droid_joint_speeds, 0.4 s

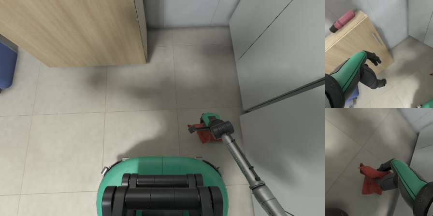R joints 10 13 -16 81 -3 -42 20, 365 -209 172, -34 -6 -94, 94 0 -34, 0, tips 17 44 121, 24 59 124, 6 59 124, -10 43 56, -22 41 51. L joints 87 79 -23 144 89 -89 58, 458 195 807, -5 -14 -99, -99 9 4, 54, tips 15 -12 124, 24 -82 125, 7 -81 125, -10 -40 66, -22 -39 59. Torso joints 5. Base. Head 0 46. Camera 284 0 950, 23 0 -97, 0 -100 0

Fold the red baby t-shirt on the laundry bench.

[0.01, 0.00, 0.00, -0.02, 0.02, 0.01, -0.01, 1.00, 0.000, 0.000, 0.000, 0.000, 0.000, 0.000, 0.000, 0.000, 0.000, 0.000, 0.000, 0.000, 0.000, 0.000, 0.000, 0.04, -0.08, -0.03, -0.01, -0.04, -0.07, 0.02, 0.44, 0.000, 0.000, 0.000, 0.000, 0.000, 0.000, 0.000, 0.000, 0.000, 0.000, 0.000, 0.000, 0.000, 0.000, 0.000, 0.000, -0.052, 0.115, -0.004, 0.00, 0.00]
